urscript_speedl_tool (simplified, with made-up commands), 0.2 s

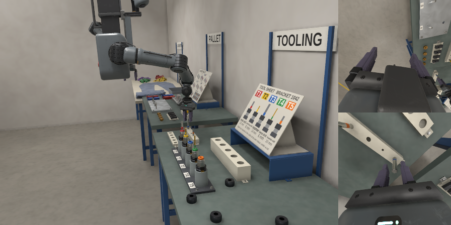R 105 526 1837, 0 100 0, -85 0 53, 34. L -352 281 2351, 0 100 0, 97 0 -26, 94. Base. Camera 1446, -1 25 97, 100 5 0

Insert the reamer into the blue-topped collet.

right: speedl(in_tool([-0.001, -0.002, 0.005, 0.00, 0.00, 0.00]), a=5)
right: rq_move(163)
left: speedl(in_tool([0.000, 0.000, 0.000, 0.00, 0.00, 0.00]), a=5)
left: rq_move(0)
set_base([0.000, 0.000, 0.00])
